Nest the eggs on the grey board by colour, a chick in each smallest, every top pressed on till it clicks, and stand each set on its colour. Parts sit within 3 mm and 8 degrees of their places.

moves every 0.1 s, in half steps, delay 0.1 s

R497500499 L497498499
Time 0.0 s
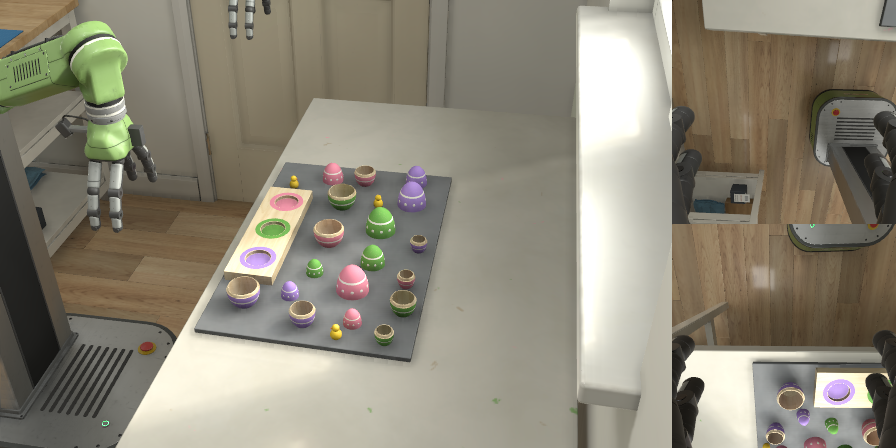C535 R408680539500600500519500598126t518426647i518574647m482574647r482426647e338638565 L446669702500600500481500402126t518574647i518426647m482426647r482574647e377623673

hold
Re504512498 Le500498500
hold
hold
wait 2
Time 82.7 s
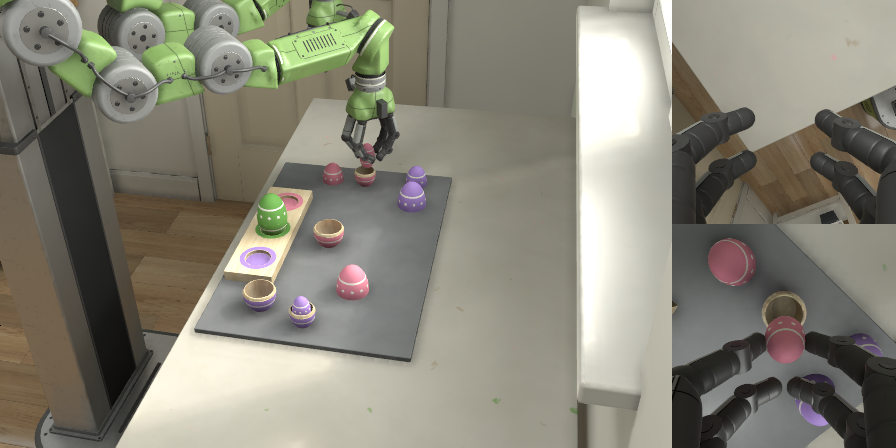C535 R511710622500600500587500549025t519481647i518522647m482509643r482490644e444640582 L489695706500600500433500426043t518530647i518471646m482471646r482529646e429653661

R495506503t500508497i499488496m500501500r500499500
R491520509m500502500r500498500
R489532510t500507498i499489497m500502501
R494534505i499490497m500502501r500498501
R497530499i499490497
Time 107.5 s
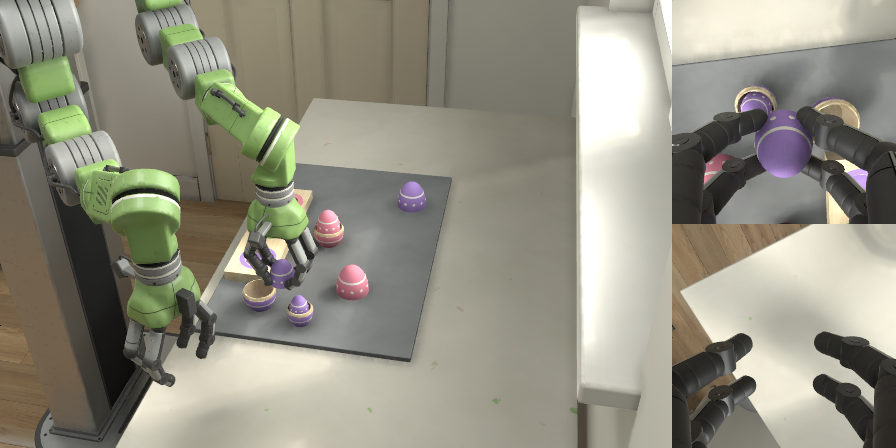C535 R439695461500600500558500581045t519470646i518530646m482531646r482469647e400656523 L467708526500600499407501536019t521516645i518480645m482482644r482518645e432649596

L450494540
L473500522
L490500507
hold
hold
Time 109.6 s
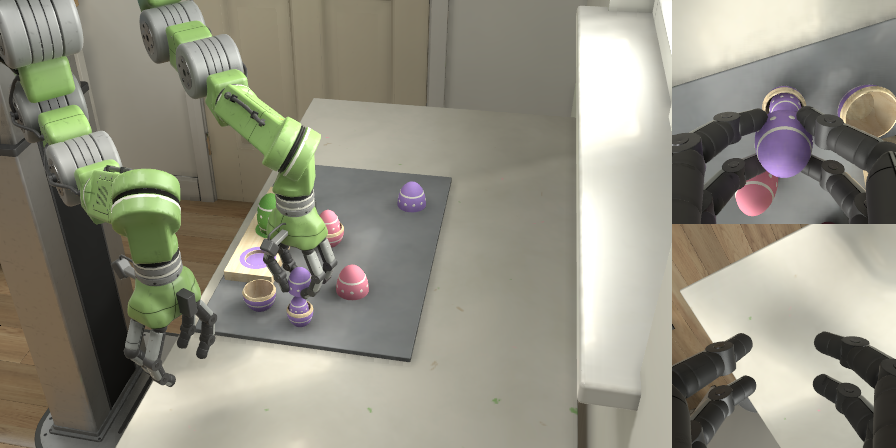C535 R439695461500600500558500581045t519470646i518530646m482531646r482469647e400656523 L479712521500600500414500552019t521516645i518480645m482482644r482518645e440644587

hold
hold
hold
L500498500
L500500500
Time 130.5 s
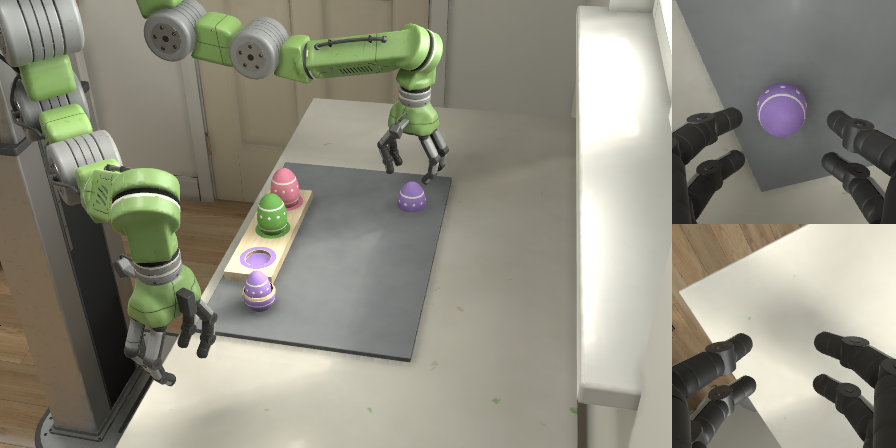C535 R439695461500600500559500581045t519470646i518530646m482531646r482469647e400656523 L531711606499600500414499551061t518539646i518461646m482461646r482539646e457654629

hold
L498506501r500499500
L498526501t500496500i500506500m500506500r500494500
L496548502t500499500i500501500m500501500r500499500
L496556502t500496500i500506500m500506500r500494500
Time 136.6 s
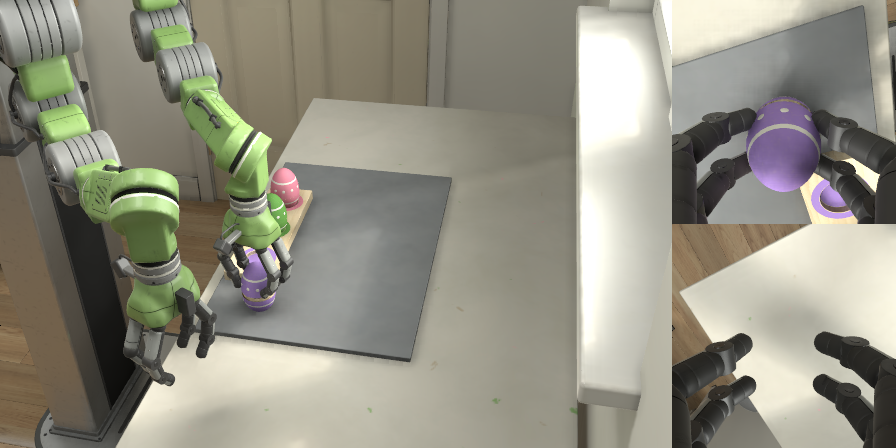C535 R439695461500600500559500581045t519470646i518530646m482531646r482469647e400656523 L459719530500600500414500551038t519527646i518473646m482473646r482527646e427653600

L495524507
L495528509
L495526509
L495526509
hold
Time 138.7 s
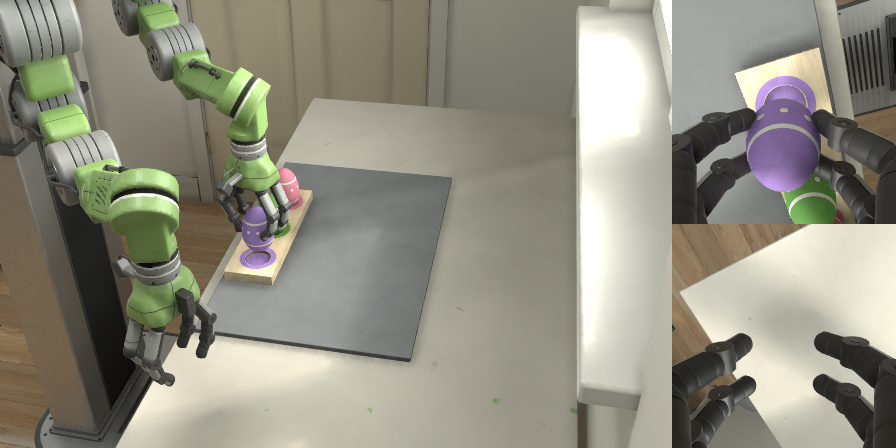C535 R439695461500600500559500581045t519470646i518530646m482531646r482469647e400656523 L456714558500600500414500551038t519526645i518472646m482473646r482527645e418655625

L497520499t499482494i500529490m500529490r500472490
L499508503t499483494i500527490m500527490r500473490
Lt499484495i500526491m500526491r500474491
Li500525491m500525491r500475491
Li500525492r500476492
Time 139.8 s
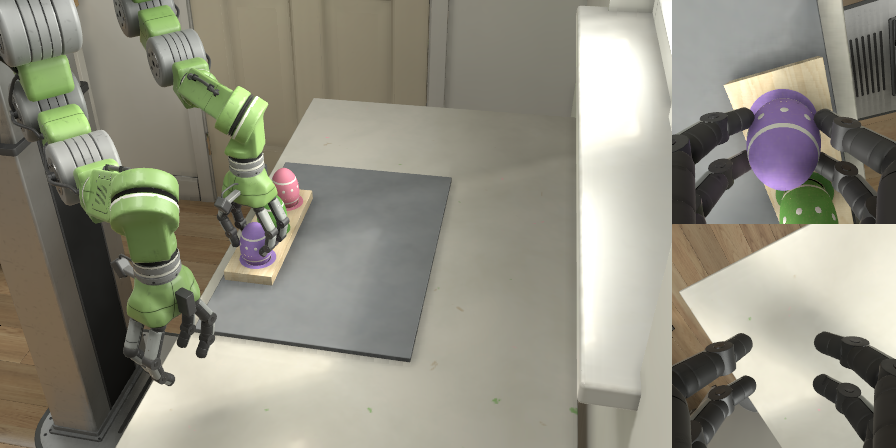C535 R439695461500600500559500581045t519470646i518530646m482531646r482469647e400656523 L456716558500600500413500550043t519529646i518470646m482470646r482530646e418656625

L499498503t500506500i500495500m500494500r500506500
L498496501499496498500t499513500i500489500m500488500r500513500
L498490501i500489500r500512500
L499464503500498500500m500492500
L499436503
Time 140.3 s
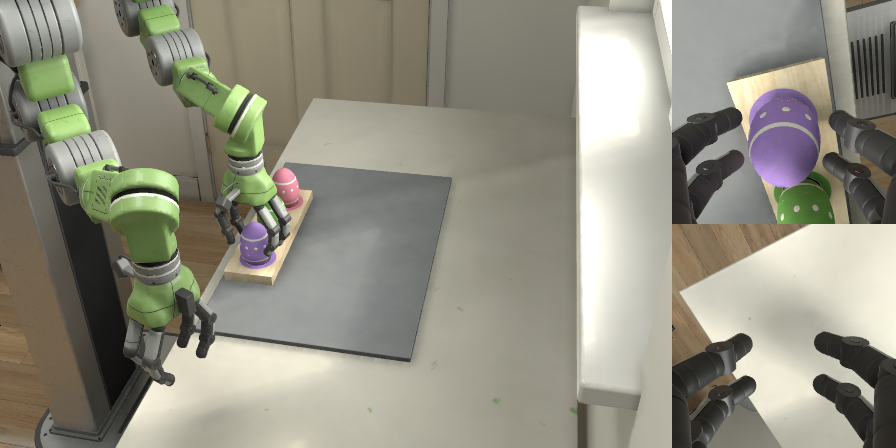C535 R439695461500600500559500581045t519470646i518530646m482531646r482469647e400656523 L456713558500600500412500547067t518542646i518459647m482459647r482542646e418655625

L504404505
L516386510500504500500i500499500
L547398519
L574426529500504500500
L579460531501506502500
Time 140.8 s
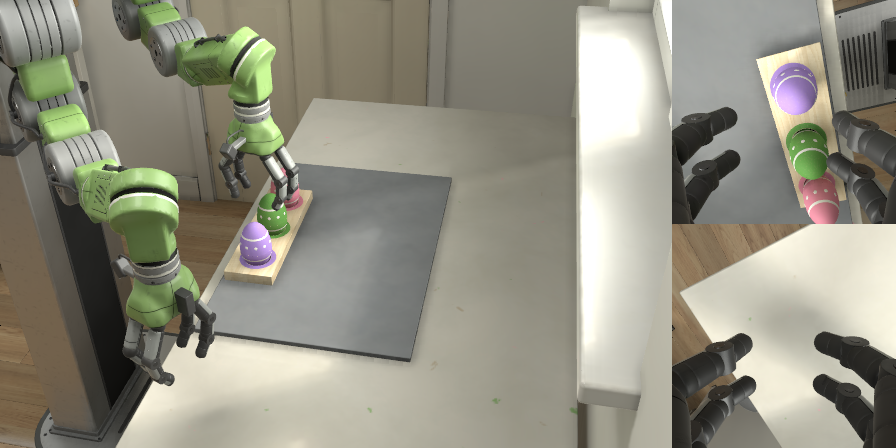C535 R439695461500600500559500581045t519470646i518530646m482531646r482469647e400656523 L465689561500600499413501549069t518543646i518458646m482457647r482543646e423649622

L569484527
L540496518502502499500
hold
L499498503
Le505526496
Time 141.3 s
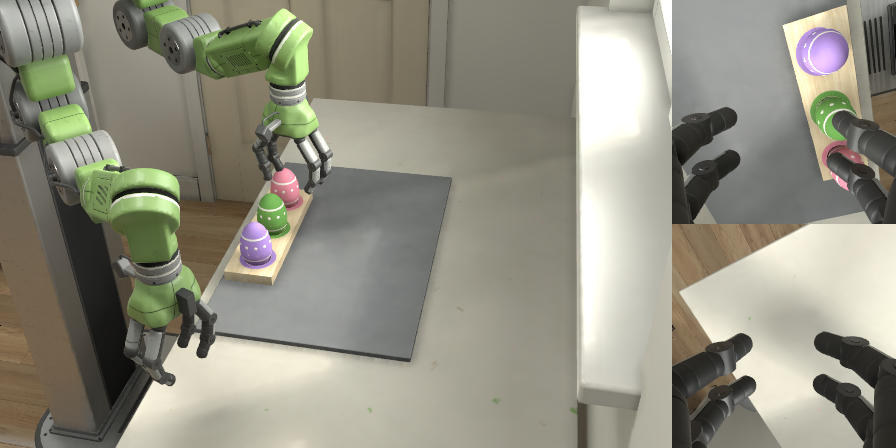C535 R439695461500600500559500581045t519470646i518530646m482531646r482469647e400656523 L475687564500600500414500551069t518543646i518457646m482457647r482543646e427647620

Le505526496
hold
hold
hold
hold
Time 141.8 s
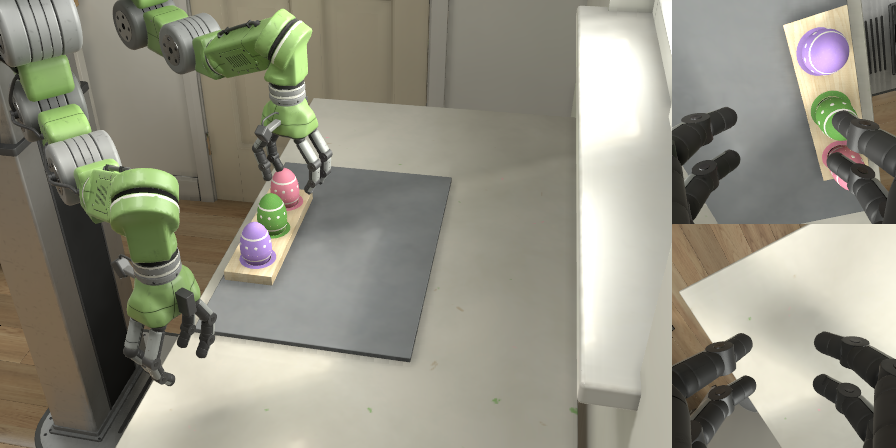C535 R439695461500600500559500581045t519470646i518530646m482531646r482469647e400656523 L475687564500600500414500551069t518543646i518457646m482457647r482543646e427647620

hold
hold
hold
hold
hold
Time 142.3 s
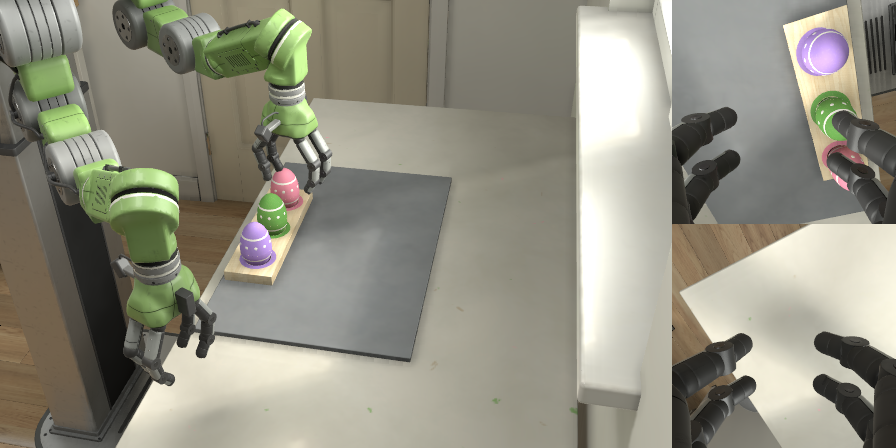C535 R439695461500600500559500581045t519470646i518530646m482531646r482469647e400656523 L475687564500600500414500551069t518543646i518457646m482457647r482543646e427647620

hold
hold
hold
hold
hold
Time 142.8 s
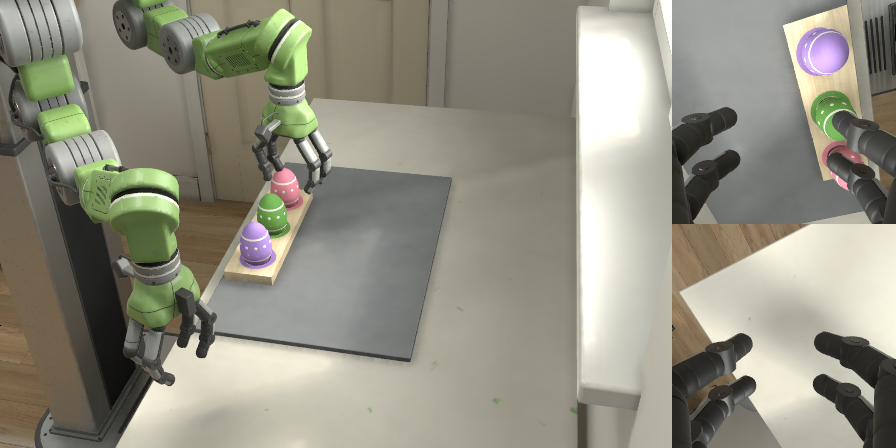C535 R439695461500600500559500581045t519470646i518530646m482531646r482469647e400656523 L475687564500600500414500551069t518543646i518457646m482457647r482543646e427647620

done
